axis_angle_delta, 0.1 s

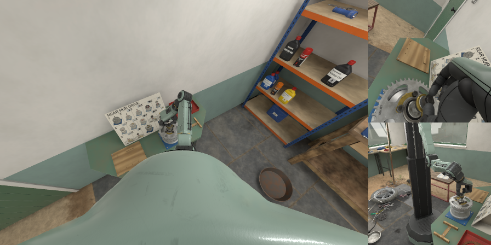R 582 80 197, 0 0 -100, -20 98 0, 7, tips 21 37 129, 24 74 131, 8 53 89, -14 49 80. Base. Head -3 58. Camera 98 -4 992, 53 -3 -85, -5 -100 0

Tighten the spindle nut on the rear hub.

position: 0.0 -0.1 0.0; rotation: 0.00 0.00 -1.00 7.7; gripper: 0.0; thumb: 0.1 0.4 -0.3; index: 0.1 -0.4 -0.3; middle: 0.0 0.0 -0.3; ring: 0.0 0.0 -0.3
base: 0.0 0.0 0.0
